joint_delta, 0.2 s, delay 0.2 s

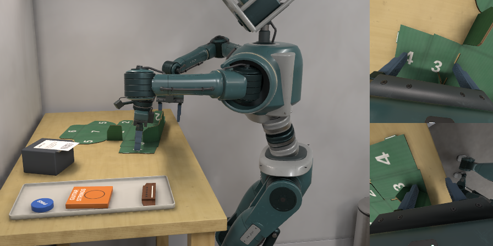R joints 100 46 -108 112 -90 75 -39, 427 -181 24, 5 1 -100, -97 -25 -5, 65. L joints 93 35 -102 109 -99 80 -82, 441 124 16, 14 6 -99, 38 -93 0, 110. Torso joints 391. Base. Camera -158 1500 512, 28 -92 -27, -96 -29 0

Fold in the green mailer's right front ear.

R501419503460515495539490 L492493492492497497497501 T498 B500500500
